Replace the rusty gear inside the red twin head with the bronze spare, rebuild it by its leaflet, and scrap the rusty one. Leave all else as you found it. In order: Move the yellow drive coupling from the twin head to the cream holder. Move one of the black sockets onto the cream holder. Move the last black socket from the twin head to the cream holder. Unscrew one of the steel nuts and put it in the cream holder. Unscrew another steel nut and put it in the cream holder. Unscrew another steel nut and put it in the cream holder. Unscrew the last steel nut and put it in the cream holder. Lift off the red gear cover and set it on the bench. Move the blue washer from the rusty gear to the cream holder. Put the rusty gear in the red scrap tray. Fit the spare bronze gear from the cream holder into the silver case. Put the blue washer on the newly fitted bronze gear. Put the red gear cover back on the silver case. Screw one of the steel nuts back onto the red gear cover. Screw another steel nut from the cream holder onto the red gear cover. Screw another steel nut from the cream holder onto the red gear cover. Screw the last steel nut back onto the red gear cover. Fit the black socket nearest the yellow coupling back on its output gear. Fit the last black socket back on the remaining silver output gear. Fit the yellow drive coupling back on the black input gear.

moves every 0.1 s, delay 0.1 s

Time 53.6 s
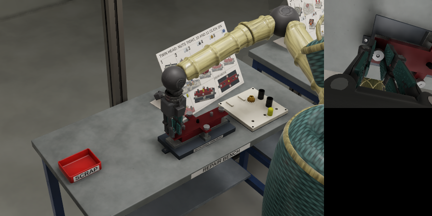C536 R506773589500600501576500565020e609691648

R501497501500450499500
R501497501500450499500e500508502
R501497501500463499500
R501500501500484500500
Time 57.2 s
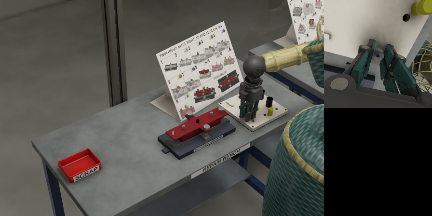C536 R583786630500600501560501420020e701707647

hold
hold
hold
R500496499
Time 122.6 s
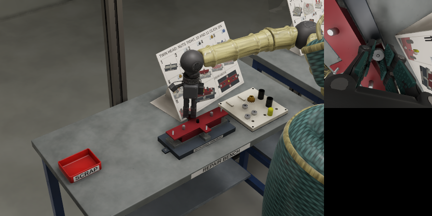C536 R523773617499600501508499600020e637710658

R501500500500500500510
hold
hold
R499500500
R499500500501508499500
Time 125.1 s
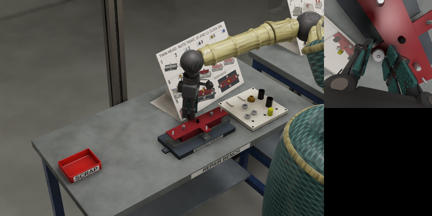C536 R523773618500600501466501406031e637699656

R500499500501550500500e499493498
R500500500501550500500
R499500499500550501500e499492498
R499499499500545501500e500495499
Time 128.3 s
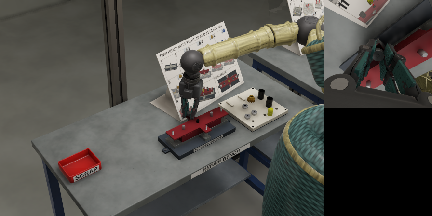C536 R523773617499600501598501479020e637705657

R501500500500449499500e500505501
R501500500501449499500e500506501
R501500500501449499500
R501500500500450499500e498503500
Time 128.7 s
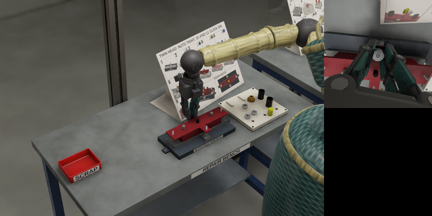C536 R523773617499600501585501552020e637708657

R501500500500450499500e500506501
R501500500501449499500
R501500500501459499500e498503500
R501500500501479499500
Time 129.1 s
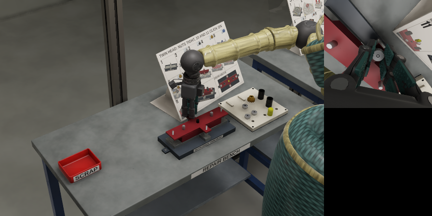C536 R523773617499600500526500597020e637709657

hold
hold
R501500500501500499511
hold
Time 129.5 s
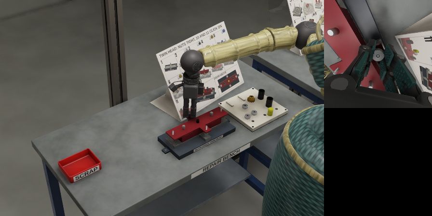C536 R523773617499600501508500600020e637710658

hold
hold
R499500500500502500500
R499500500500519500500
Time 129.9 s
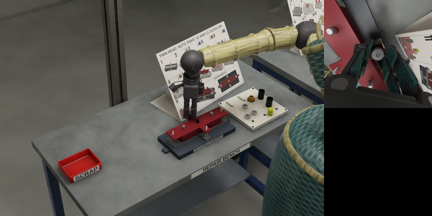C536 R523773618500600501508499600031e637710658

R500500500500539500500e501497500
R500499499500548500500
R500500499500550500500e501497500
R500500499501550500500
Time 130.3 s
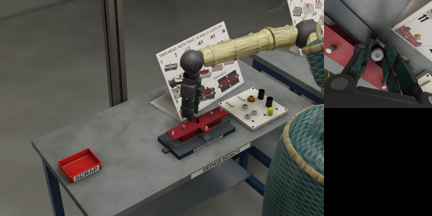C536 R523773618500600501553499585031e637708657

R500500500501550500500e499495499
R500499500500550501500e500497499
R500499499500550501500e502498500
R500499500500550500500
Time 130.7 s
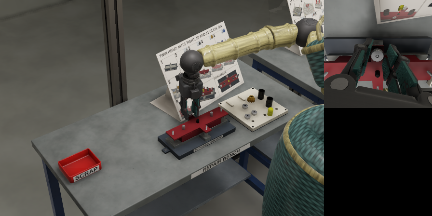C536 R523773618500600501597500525031e637707657

R499500500500550500500e499494499
R499500499501550500500e498496499
R500500499501550500500
R500499500500550500500e500494499
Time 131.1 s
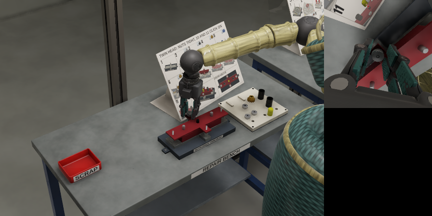C536 R523773618500600501587501451031e637704657

R500499500500550501500
R500501500500550500500e500495499
R500500499500550500500e499496499
R500499499501550500500e500495499
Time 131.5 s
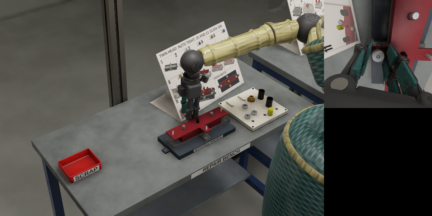C536 R523773618500600501529501404031e637701656

R500499500501550500500
R500500500500550500500e501493499
R500499500500550501500e501495499
R500500500500550501500e499494498
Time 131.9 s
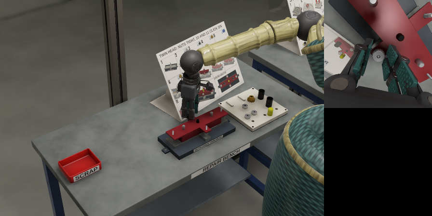C536 R523773618500600501455501411031e636698655

R500500499500550500500e499493498
R500499499500550500500e498493498
R499499499500549500500e498493498
R500500500500535500500
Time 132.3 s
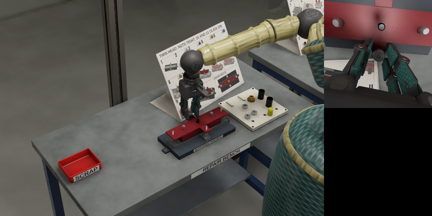C536 R523773618500600501406500466031e636696655

R500500500
hold
R500500499500500500500
hold
R500500500501500500469
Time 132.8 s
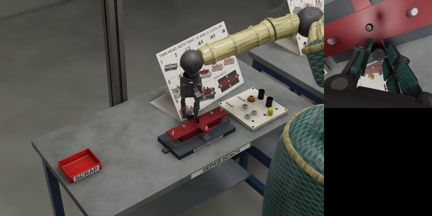C536 R523773618500600501400500497031e636694654

hold
R499499499500500500500
hold
R501499500
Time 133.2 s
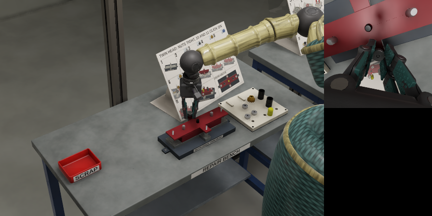C536 R523773617500600501400500497020e636694654

R501499500500485500500e501504501
R501499501500464500500e502508502
R501499501500453500500e502508502
R501499501500450499500e500508502
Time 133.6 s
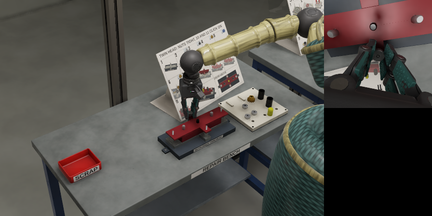C536 R523773617500600501404500472020e636695655

R501499501500449499500
R501499501500449499500e501507502
R501499501500450499500
R501499501500450499500e502507502
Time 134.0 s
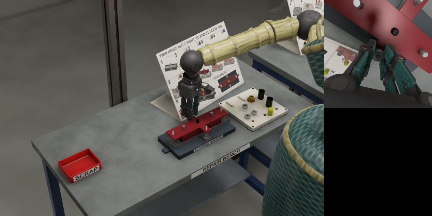C536 R523773617499600501450501413020e637699656

R501500501500450499500
R501500501500450499500e502507502
R501500501500449499500
R501500500500449499500e499507501
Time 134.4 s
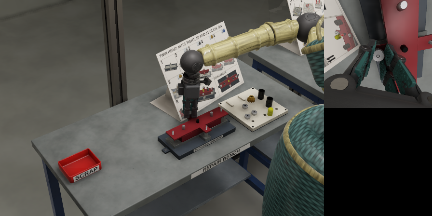C536 R523773617499600501523501403020e637701656

R501500500500449499500
R501500500500449499500e500505501
R501500500500450499500e499506501
R501500500500450499500e499507501
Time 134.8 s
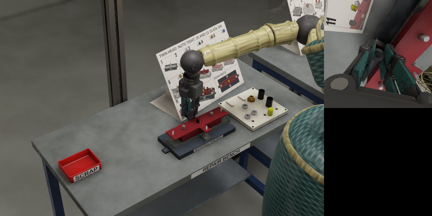C536 R523773617499600501584501446019e637704657

R501500500500449499500e499507501
R501500500500449499500
R501500500500449499500e500505501
R501500500500450499500
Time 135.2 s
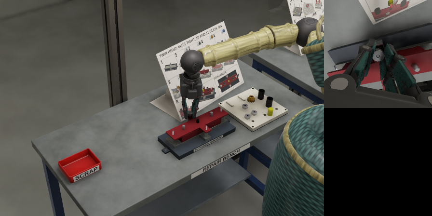C536 R523773617499600501598501519019e637706657

R501500500500450499500e500506501
R501500500501449499500
R501500500501449499500e500505501
R501500500500450499500
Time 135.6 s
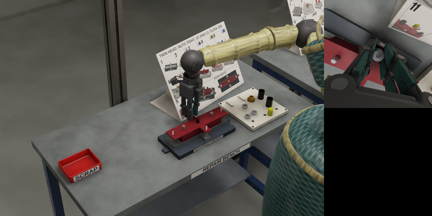C536 R523773617499600501558500581019e637708657

R501500500500461499500e498504500
R501500500501481499500
hold
hold
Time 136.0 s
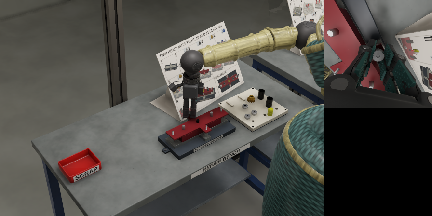C536 R523773617499600501508500600019e637710658

R501500500500500499511
hold
hold
hold
